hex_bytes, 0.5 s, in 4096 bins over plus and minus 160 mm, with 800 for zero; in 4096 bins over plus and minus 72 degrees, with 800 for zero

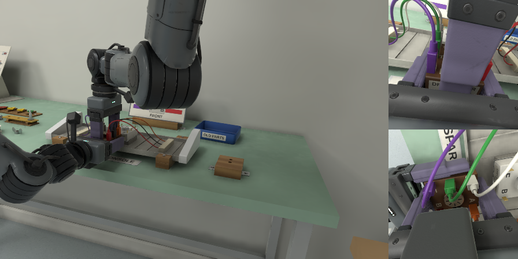R -232 267 716, 0 100 0, 25 0 97, 71. L -228 279 730, 26 7 96, 97 0 -26, 62. Base. Camera 309, 2 30 95, 100 -7 0

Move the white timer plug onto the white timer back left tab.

7FF8007BA800800800152800800800800800800726800800800
